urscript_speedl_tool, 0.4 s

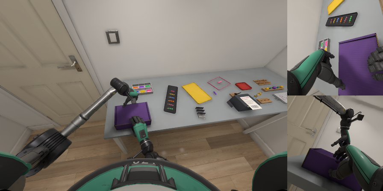R -74 579 263, -47 59 66, -11 -78 62, 45, tips 15 17 124, 21 77 125, 4 77 125, -13 78 122, -27 79 109. L -88 526 397, -26 96 -1, -70 -20 -69, 68, tips 15 11 123, 16 -100 125, 6 -44 74, -10 -40 66, -21 -39 59. Base. Head 0 48. Camera 641, 0 75 66, 100 0 0

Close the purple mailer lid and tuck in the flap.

speedl(in_tool([0.029, 0.091, -0.105, -0.04, 0.00, -0.04]), a=5) # right
rq_move(140) # right
set_thumb([0.000, 0.000, 0.000]) # right
set_index([0.000, 0.000, 0.000]) # right
set_middle([0.000, 0.009, 0.001]) # right
set_ring([0.000, 0.008, -0.002]) # right
set_little([0.000, 0.000, 0.000]) # right
speedl(in_tool([-0.122, 0.018, -0.048, 0.38, -0.20, 0.28]), a=5) # left
rq_move(127) # left
set_thumb([-0.001, -0.041, 0.003]) # left
set_index([0.000, 0.036, 0.006]) # left
set_middle([0.000, 0.000, 0.000]) # left
set_ring([0.000, 0.000, 0.000]) # left
set_little([0.000, 0.000, 0.000]) # left
set_base([0.000, 0.000, 0.000])
set_head([0.00, 0.00])
